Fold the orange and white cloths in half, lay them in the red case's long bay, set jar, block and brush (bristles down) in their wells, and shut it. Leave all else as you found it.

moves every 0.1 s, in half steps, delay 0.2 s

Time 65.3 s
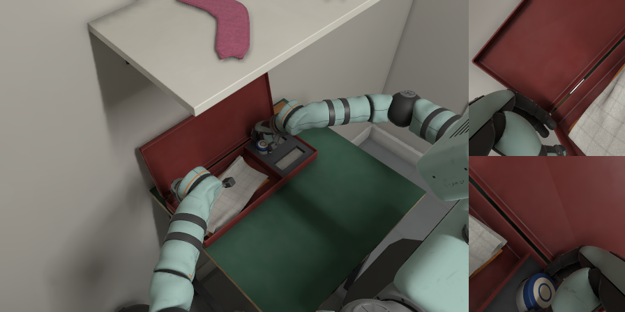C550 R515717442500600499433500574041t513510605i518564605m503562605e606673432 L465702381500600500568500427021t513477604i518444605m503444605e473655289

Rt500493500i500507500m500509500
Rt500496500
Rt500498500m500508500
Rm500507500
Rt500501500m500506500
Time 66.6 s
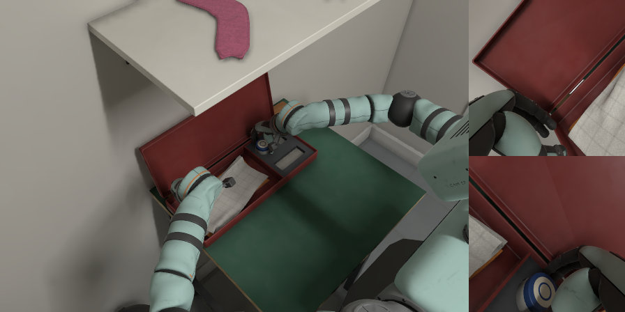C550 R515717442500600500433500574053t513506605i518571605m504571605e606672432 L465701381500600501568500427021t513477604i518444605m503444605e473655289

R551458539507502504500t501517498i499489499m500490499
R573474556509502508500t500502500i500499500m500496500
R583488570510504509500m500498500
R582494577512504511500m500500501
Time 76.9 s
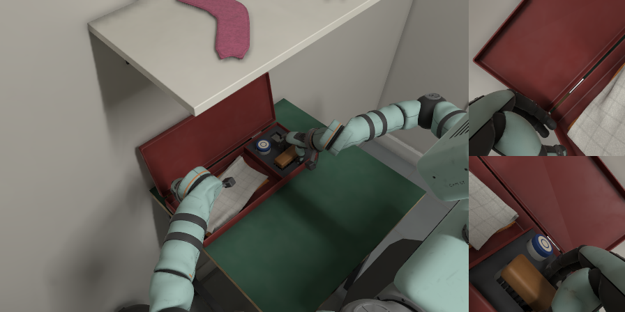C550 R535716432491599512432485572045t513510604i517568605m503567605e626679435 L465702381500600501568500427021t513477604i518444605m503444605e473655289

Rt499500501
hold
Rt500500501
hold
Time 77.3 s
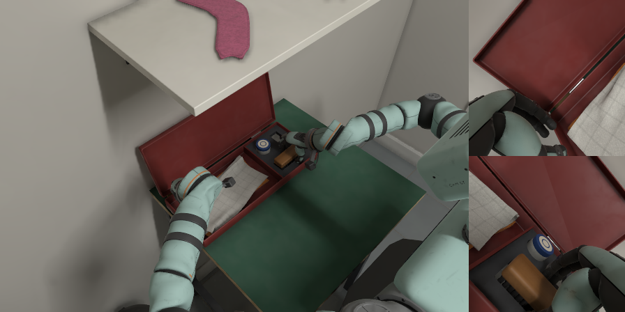C550 R535716432491599512432485572044t512512605i517568605m503567605e626679435 L465702381500600501568500427021t513477604i518444605m503444605e473655289

Rt500499500
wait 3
Rt500498499
hold
Rt501497499
hold
hold
Rt500497501
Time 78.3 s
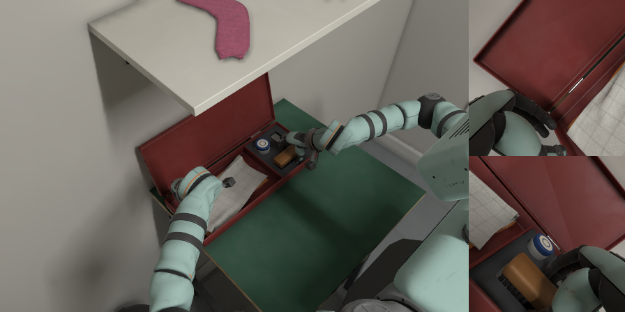C550 R535716432491599512432485572043t512512604i517568605m503567605e626679435 L465702381500600500568500427021t513477604i518444605m503444605e473655289

hold
hold
hold
hold
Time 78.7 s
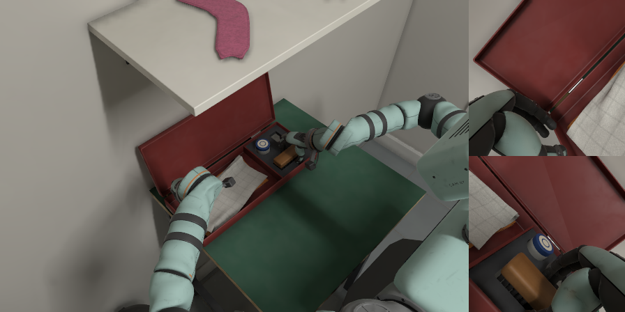C550 R535716432490599512432485572044t513512604i517568605m503567605e626679435 L465702381500600501568500427021t513477604i518444605m503444605e473655289

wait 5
Rt499498500
hold
hold
hold
hold
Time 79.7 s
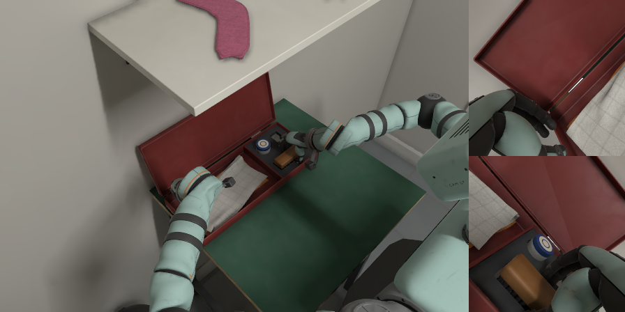C550 R535716432491599512432485572044t513511605i517568605m503567605e626679435 L465702381500600501568500427021t513477604i518444605m503444605e473655289

hold
hold
hold
hold
Rt499498500
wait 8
Rt499498500
hold
hold
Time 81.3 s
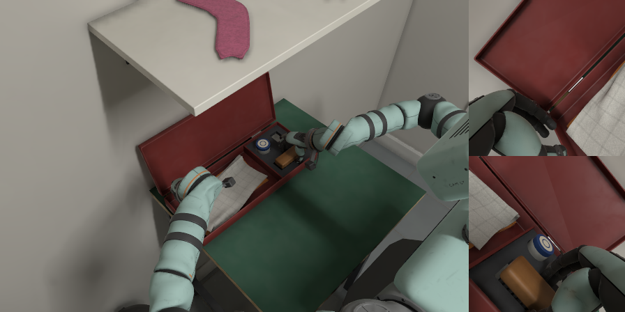C550 R535716432491599512432485572044t513511604i517568605m503567605e626679435 L465702381500600500568500427021t513477604i518444605m503444605e473655289

hold
hold
hold
hold
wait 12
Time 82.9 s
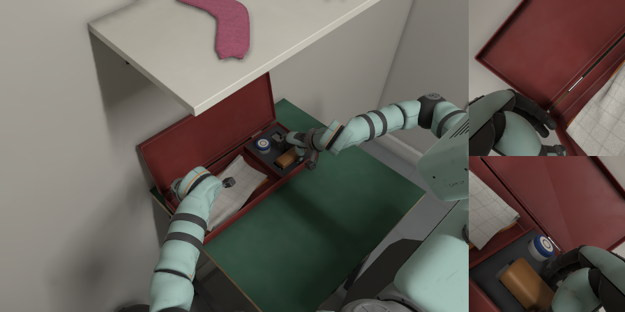C550 R535716432491599512432485572044t513512604i517568605m503567605e626679435 L465702381500600501568500427021t513477604i518444605m503444605e473655289

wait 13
R501482499 L485502492503498497500t500505500i500495500m500495500
R503466500 L467510486507496493500t500510500i500490500m500490500
R504454498t500500501 L454520480509496490500t500515500i500485500m500485500
R510448498500498500500t501498500i500503500m500503500 L445528477512494489500t500518500i500483500m500483500
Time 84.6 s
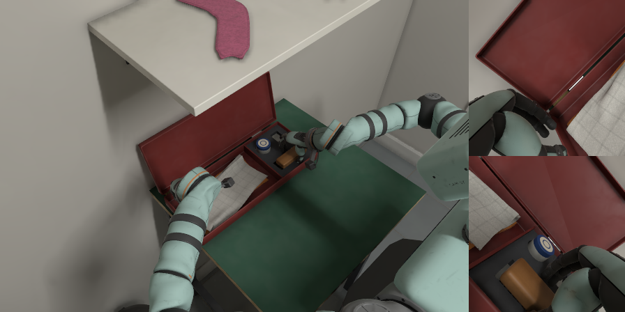C550 R535715432490599512432485572045t512510604i517568605m503567605e626679436 L463702381501600501568500427022t513478604i518443605m503443605e473655288

R530454500499492499500t501492500i500509500m500509500 L455536484511494491500t500519500i500482500m500482500
R552466502497484497500 L476544491t500519499i500483499m500482500
R575470503496476496500 L493546502t500514499i500487499m500486500
R587472503494474495500 L502546507500500500500
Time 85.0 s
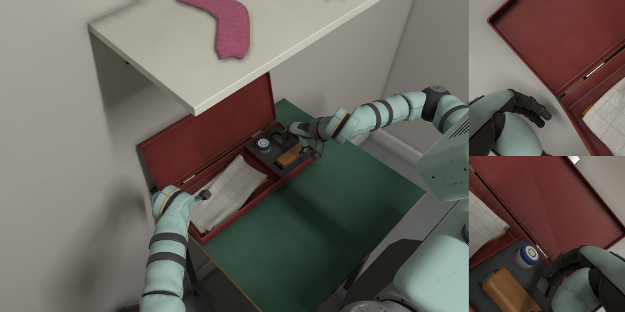C550 R538705432491599511430485570050t513508605i517571605m503571605e628673438 L453709377509599509571500430060t512497605i518424606m503424605e474659282

R584476503495474493500 L505542507
R574478502495478493500 L503532506
R555482502496484496500 L501518501
R537488501497488497500
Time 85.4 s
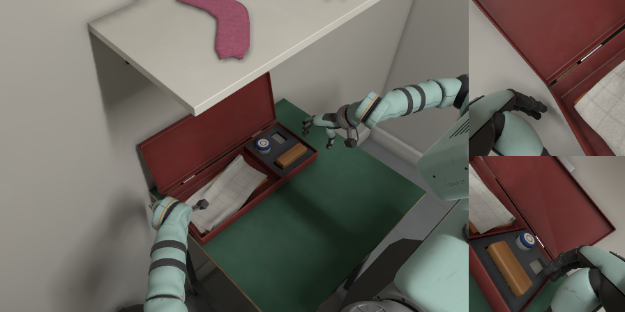C550 R555700432492599507418490556062t513502605i517576605m503576605e648665439 L452719378510599509571499430081t513510603i518411604m503411605e474665284

R520494499497494497500
hold
L501496499
hold
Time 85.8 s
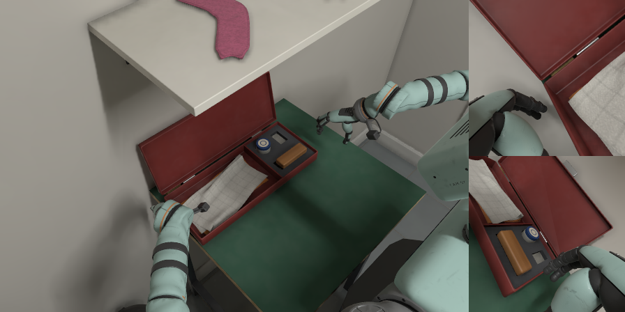C550 R563698432494600504413493548062t513502605i517576605m503576605e659659437 L452722379510599509571499430081t512511603i518411604m503410605e474666285

hold
hold
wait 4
L510494507500504500500
L520492513500506500500
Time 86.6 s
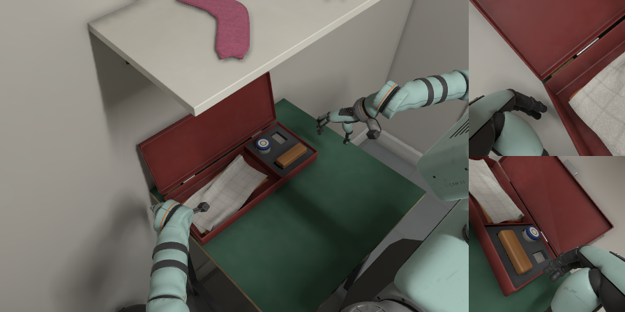C550 R563698432494600503413493548062t513502605i517576605m503576605e659659437 L452722379510599509571500430081t512511603i518411604m503410605e474666285

L525494512
L524496509
L524496506500498500500
L527498506t503501500
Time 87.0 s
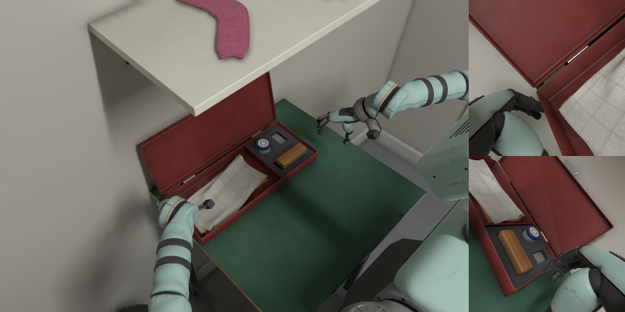C550 R563698432494600503413493548062t513502605i517576605m503576605e659659437 L455721381510599509569499428081t512510603i518411604m503410605e474667286

L530498508501498501500t505501500
L534496510t506502500
L536496511500498500500t509502500
L535496513500496500500t509502500i504502501
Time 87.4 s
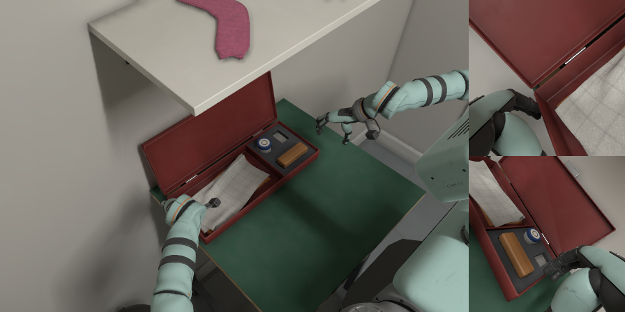C550 R563698432495600504413494548062t513502605i517576605m503576605e659659437 L459721381509599509571500430081t507509603i514409603m503410605e475667287

L533498511t510502500
R504498501 L532496510t510502500i505502501
L523496507t511501500
L516496506500500500500t511501500i506502501
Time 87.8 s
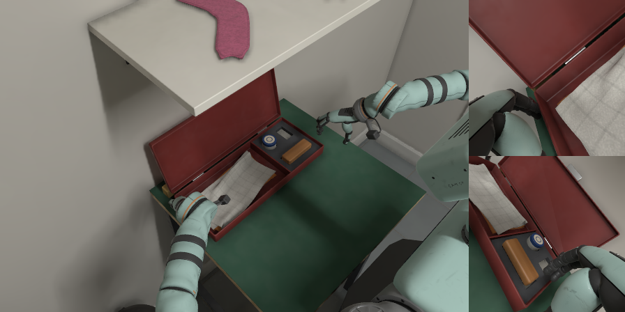C550 R563698432495600504413493548062t513502605i517576605m503576605e659659437 L464721383509599509572500431081t509510603i515410604m503410605e475668288

Lt510501500i506502501
hold
Li504502501
L507496504
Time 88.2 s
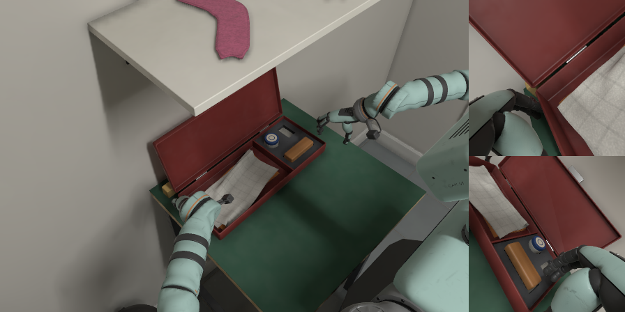C550 R563698432495600504413493548062t513502605i517576605m503576605e659659437 L466721383509599509572500431081t514511603i518411604m503410605e475668289

hold
Lt505499500i501501500
Lt503499500i500501500
Lt502498500
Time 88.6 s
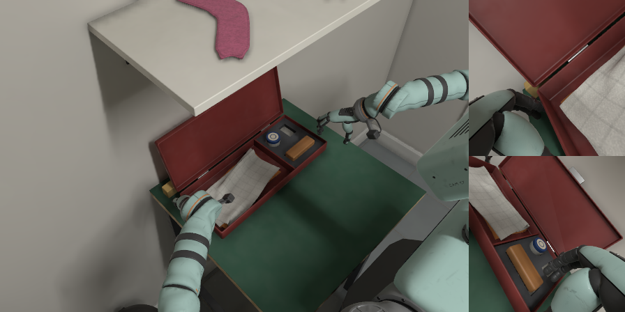C550 R563698432494600504413493548062t513502605i517576605m503576605e659659437 L466721384509599509572500431081t516512603i521412605m503410605e475668289

Li499498499
Lt501499500i499496499
Lt500499500i498495498
Lt500499500
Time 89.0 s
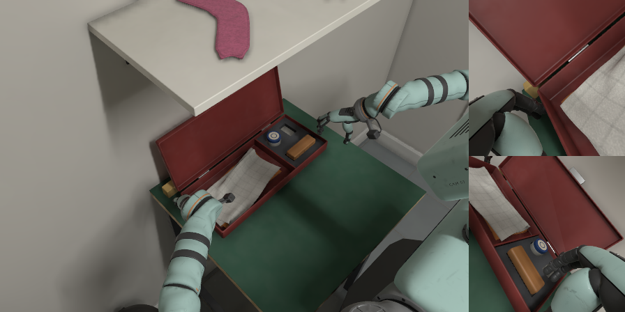C550 R563698433494600504413493548062t513502605i517576605m503576605e659659437 L466721384509599509572500431081t517511603i520416606m503410605e475668289

Lt500498500
hold
Lt499500500
Lt497501501
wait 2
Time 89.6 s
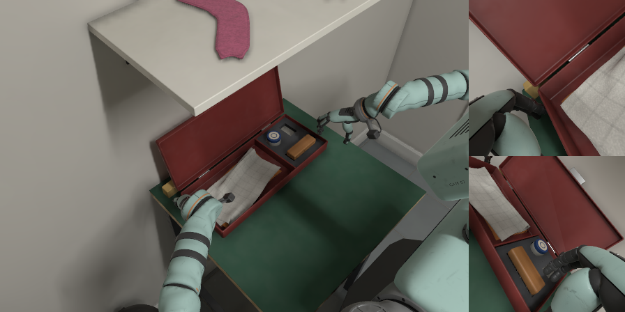C550 R563698433494600503413493548062t513502605i517576605m503576605e659659437 L466721384509599509572500431081t516509603i518414605m503410605e475668289

Lt499500500
hold
L498496496t499492501i500503500m500504500
L491490489t499486501i500508500m500510500
L482480487503500500500t500485501i500509500m500512500
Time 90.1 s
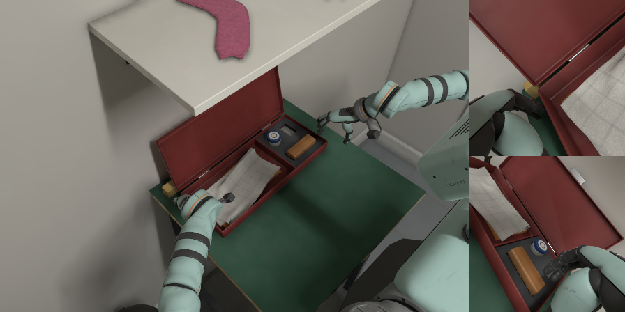C550 R563698433494600503413493548062t513502605i517576605m503576605e659659437 L466721384509599509572500431081t513510603i518414605m503410605e475668289

L476466497507502498500t500488500m500512500e497482492
L471456511508504497500t500489500i500507499m500512500e497478503
L464456524510506495500t500494500i500509500m500512500
L459462536513506495500t500496500i500501500m500501500
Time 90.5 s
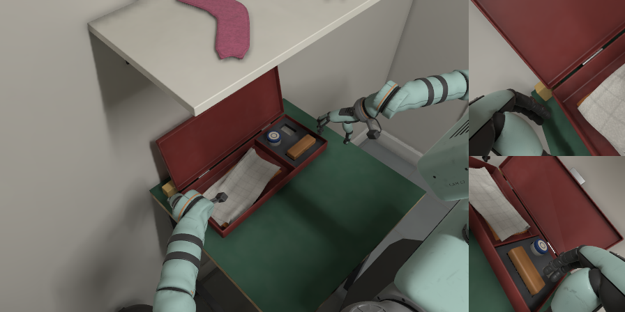C550 R563698432494600504413493548062t513502605i517576605m503576605e659659437 L462716383511599512572501430057t513494605i518425606m503424605e474666287

L460476547515506495500t501484498i500507500m500503500
L459488554515506495500t500498500i500503500m500503500
L459494554514506496500
L463494550514506496500i500501500
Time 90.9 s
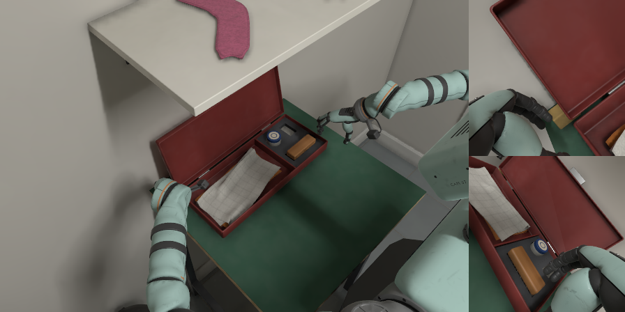C550 R563698433494600504413493548062t513502605i517576605m503576605e659659437 L453710393516597521568505427039t513483604i518432606m503431605e474664291

L471496538511504497500
L483498525507502498500
L493496510
L499496501501500501500
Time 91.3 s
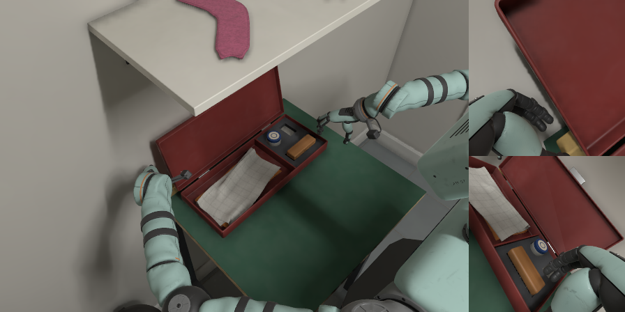C550 R563698433494600503413493548062t513502605i517576605m503576605e659659437 L445710403520594528566508425040t513487605i518434606m503434605e477668302

hold
hold
R497502519499504501500t500495500i500505500m500505500 L507510501494498495500
R491506540496510502500t500490499i500510499m500511500 L509524505490496491500
R486510560493516502500t500489498m500512500 L506530505491496492500
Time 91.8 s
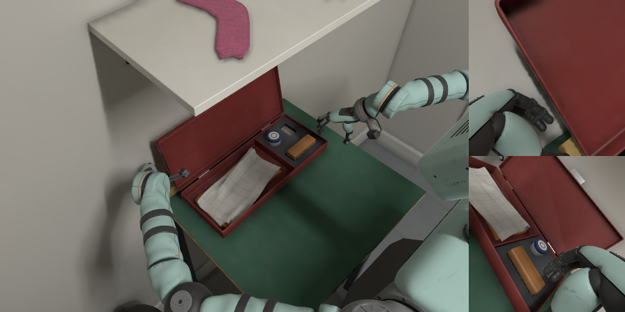C550 R563698433494600504413493548062t513502605i517576605m503576605e659659437 L445709404520594529565509425040t513487605i518434606m503434605e477668304

R480512576490522502500t500492499i500508499 L506532503494496495500t500497500i500504500m500503500
R477514585490524502500 L504530498t500495500i500506500m500505500
R479514586490524502500 L501524496t500495500i500506500m500505500
R478518580490526505500 L500512497t500495500i500507500m500505500
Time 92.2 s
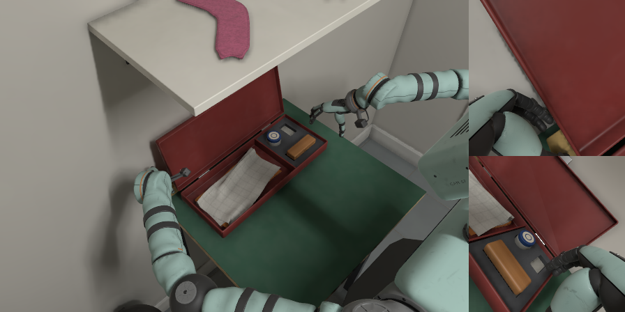C550 R560700445494600498419496558081t513491603i517587604m503588605e656661438 L446716405525594524568501426040t513487605i518434606m503435605e479670309

R479526573492524503500 Lt500496500i500507500m500505500
R483534552496516502500 Lt500496500i500507500m500505500
R486542530499508501500 L503496497499500499500t500500499i500502500m500505500
R489548512 Li500501499m500506500
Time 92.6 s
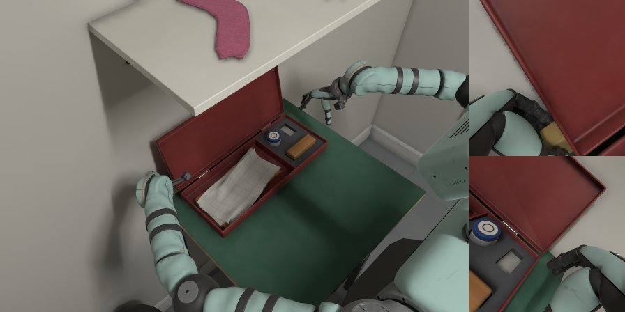C550 R555705461491599492430499571081t513489603i518589604m503589605e649666439 L446720405525594523568500427028t513482605i517442606m503440605e480672309

R492548500 Lt500493499i500507498m500502499
R494542497 Lt501481496i500513496m500503498
R494534497 Lt502472492i499518494m501506497
R497518497 Lt503471490i499519493m501508497
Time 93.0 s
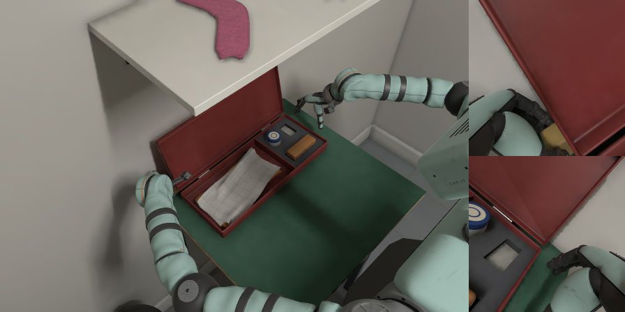C550 R552716467490599490433501575081t513490603i518589604m503589605e645672438 L446720405525594523568499427025t513483604i518445605m503445606e480672310

hold
Li499520493m500509497
R501496499 Lm500509496
L501494496t504473490
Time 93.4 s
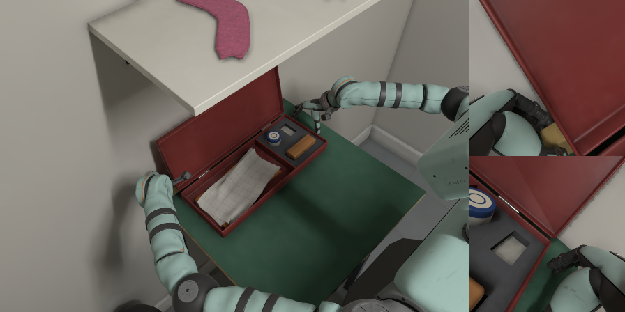C550 R551722467490599491434500575081t513490603i518589604m503589605e644675437 L446720405525594523568499427022t512479604i518446605m504444605e480672310

L494492489
L485488481
L479486473
L480482466
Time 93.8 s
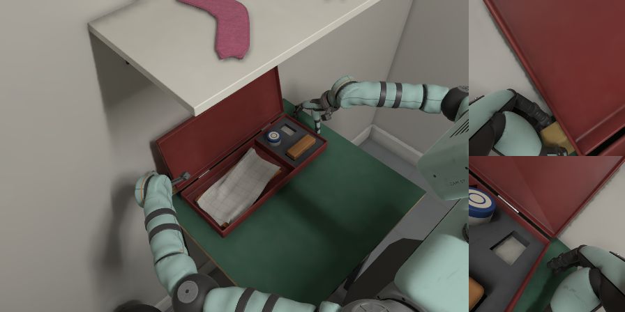C550 R551722468490599491434500575081t513490603i518589604m503589605e644675437 L445720404525594523568499427021t512479604i516446606m504445605e479671309

L497468462
R500496497 L518450459
R494496489 L536442457500502500500e482466443
R485496481 L549444452500504500500
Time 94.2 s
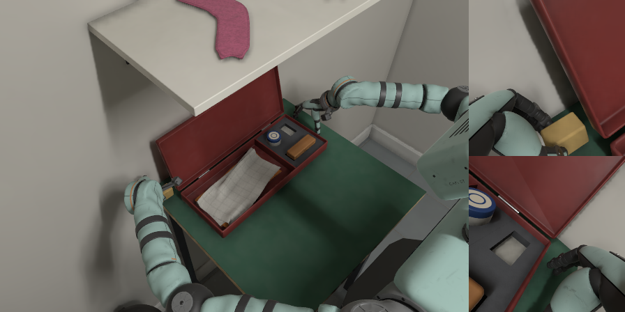C550 R551722467490599491434500575081t513490603i518589604m503589605e644675437 L442716398525594523568499427021t513479604i516446606m504445605e477670303

R482498478 L564460445500508500500
R482496478500502500500 L579472442500512500500
R480496477i501500500 L591482447500516497500
R477498474 L598488457500520497500
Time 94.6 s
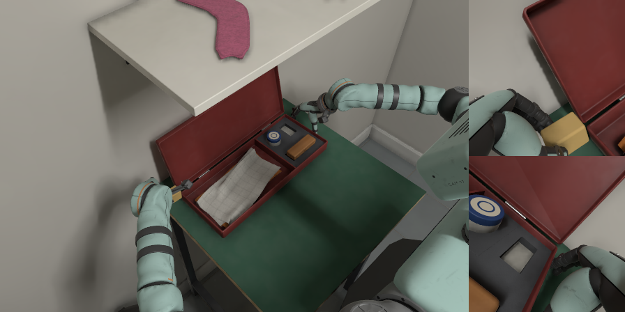C550 R548721465490599491434500575081t512490603i517589604m503589605e642676437 L452705388525594522566500425021t513479604i516446606m504445605e474662287

R476498470501500501500t506499500i503500500 L604494475499528499500
R473498467500502500500t508499500e476502500 L604498492500534497500
R472498469t509499500i504499500 L606502505500536497500
R476496473500500500500t510500500i505500500 L610504513500536497500
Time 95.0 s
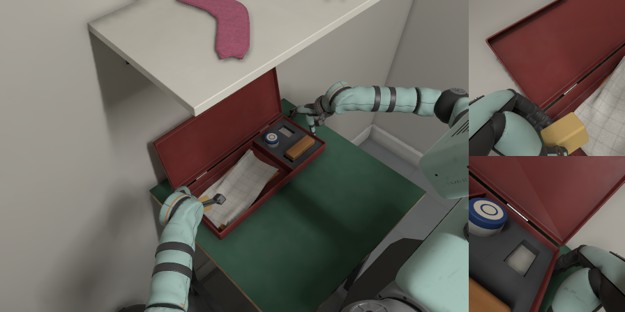C550 R545721461490599491435500576081t507490603i514589604m503589605e639677437 L473703379527594518554500416021t513479604i516446606m504445605e474659277

R492492488t510500501i505501500 L611504517500536497500
R507484498t507509503i505497501m501496501 L613504519499538499500
R516466501t502511502i502492500m500491500 L610504516500536500500
R518450498t499509501i500491500m500488500 L605506515501534499500
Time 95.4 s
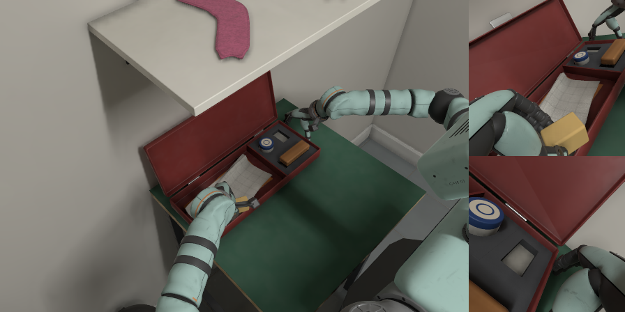C550 R542721458490599491436500577081t510489602i515587605m503589605e636677437 L494704381532594511533500406021t513479604i516446606m504445605e474662282

R522440490t498505500m500496500 L591518515501530499500
R526438480500496500500t499503500m500496500 L570530518500522500500
R526452472503482497500t499510501i499496501m500496500 L545540516500514500500
R524468465504470496500t499501500i499500500m500498500 L525544512501508499500
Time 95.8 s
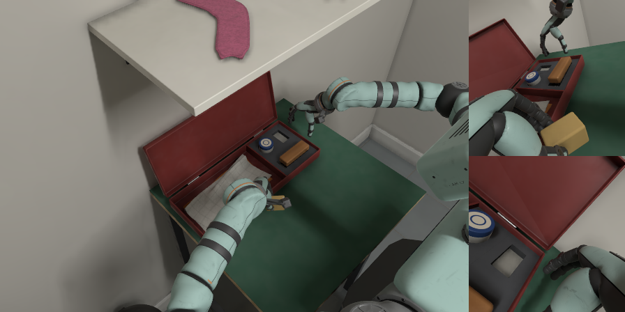C550 R545712457490599492435500576066t514499605i518577605m503579605e640671438 L519707385534594501504500400021t513479604i516446606m504445605e475668293

R523478456504464496500t500506500i500495500m500498500 L513536506501504499500t502473490m500508497
R525484452504464496500t501513500i500490500m500496500 L506524503500502500500
R521488459504470496500t500501500i501500500m500499500 L503518500
R516490471503478497500t500494499i500505500m500501500 L501516499
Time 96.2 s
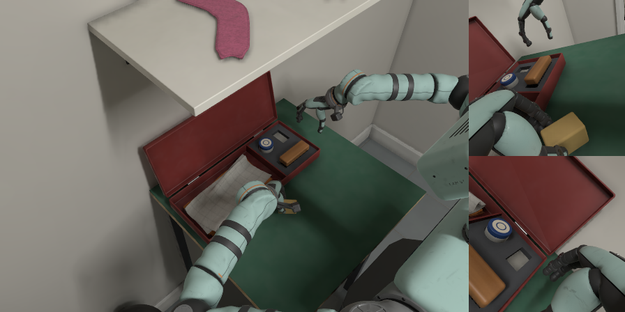C550 R551705450494600493422499562059t513504605i517575606m503577605e647666439 L526716388534594499496500400021t513479604i516446606m503445605e478675299

R508494483 L501508499
R501496493499496499500
Rt500498500
R501498499500500500500
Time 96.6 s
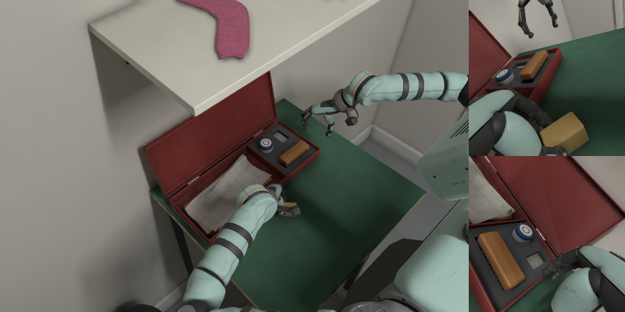C550 R554703444496600494413500549059t513504605i518575606m503576605e651665439 L526720389534594498496500400021t512479604i516446606m503445605e478677299

hold
Lt503479494i501515495m500506498
R501496499 Lt501493499i500505499m500502500
Lt500501500i499500500m500499500
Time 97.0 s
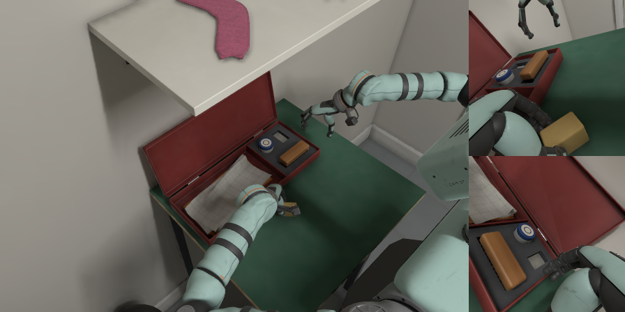C550 R554703444497600494412500548062t513502605i518576606m503576605e650665439 L526720389534594498496500400021t512479604i516446606m503445605e478677299

Lt500501500i499499500m500499500
Lt500501500i499498500m500498500
Lt500501500i500498500m500498500
Lt500504499i500493499m500495499
Lt501508499i501490499m500492500
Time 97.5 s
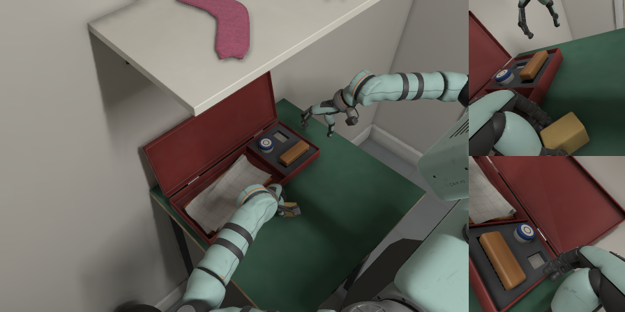C550 R554703444497600494412500548062t513502605i518576606m503576605e651665439 L527720389534594498496500400027t512482605i516443606m503443606e478677299

L501498499t501505500i501492499
Lt501502500i501496500m501496500
hold
hold
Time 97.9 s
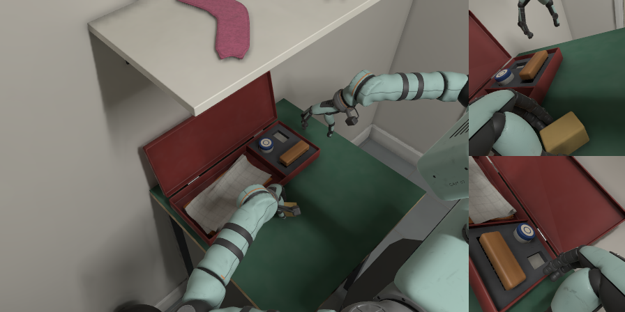C550 R554703444497600494412500548062t513502605i518576606m503576605e651665439 L527720389534594498496500400041t512488604i517434605m503435605e478677299

R500496497
R497496489501494499500
R490498475503486500500 L500494497
R478498447503482500500 L494482497
R468498422503482500500 L487466496
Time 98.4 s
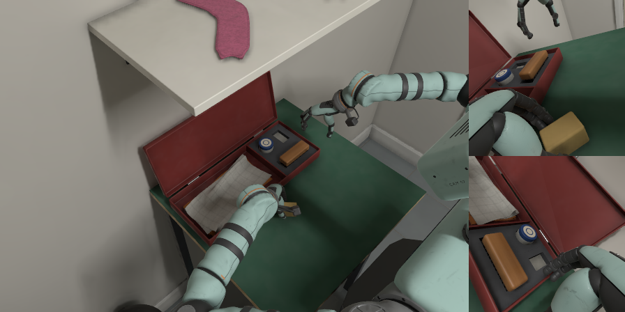C550 R554703442498600495411500545062t513502605i518576606m503576605e650665439 L527720389534594498496499400041t513488604i517434605m504435605e478677299

R461498406503480500500 L477458493
R458500397501478499500 L468452487
R455500397501476499500 L454448482
R455502397503476500500 L444448479500498500500t500496500i500503500m500502500
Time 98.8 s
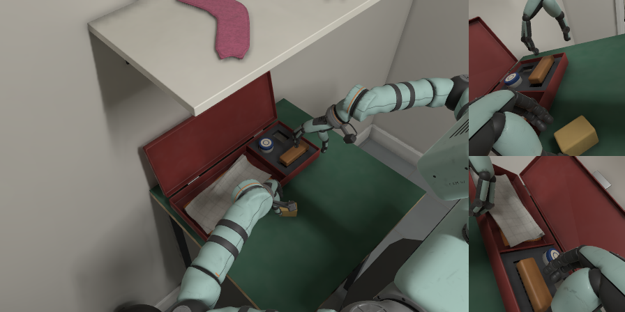C550 R547703428498600496406500533062t513502605i518576606m503576605e642667439 L524715388534594498496500400041t513488604i517434605m504435605e477673298

R457502396503478500500 L445458483499486504500t500494500i500509500m500508500
R458504397503478500500 L450474487496476510500i500505500m500505500
R463506407503480500500 L448484488494470513500t500496500i500506500m500505500
R469508424503482500500 L447488490495468514500t500496500i500504500m500504500
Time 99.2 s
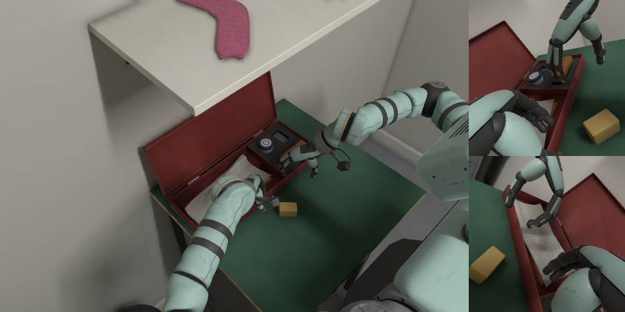C550 R536705402500600499401500514062t513502605i518576606m503576605e625671438 L511704384532595500503499400032t513484604i517439606m504439605e474664291

R482516451500488500500 L447490490495470514500
R493522478500494500500 L446490491495470514500t500496500
R498516493 L447490493495468514500t500498500i500503499
R501502499499498501500 L447492493495468514500t501490498i500508498m500503499
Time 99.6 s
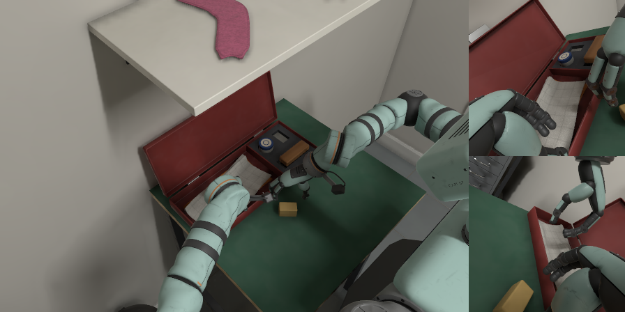C550 R530708388501600501400501503062t513502605i518576606m503576605e612674434 L498702382522598502527496404024t513480604i517444606m504443605e473659287

L446492491495470514500t500499500i500501500m499500500
L446490491495470514500t500493498i500504499m500502499
R503498500 L446490491494470516500t499503501i500496501m500499501
L449490491495470514500
